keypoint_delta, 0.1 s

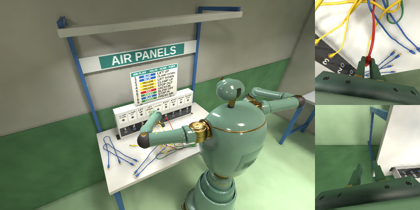R 758 871 1250, -29 91 31, -76 -1 -65, 31. L -112 909 951, -33 94 9, -27 0 -96, 14. Base. Camera 1079, -2 55 83, 100 4 0

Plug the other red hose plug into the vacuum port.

R500500500 L533475520502499527500500499 B500500500
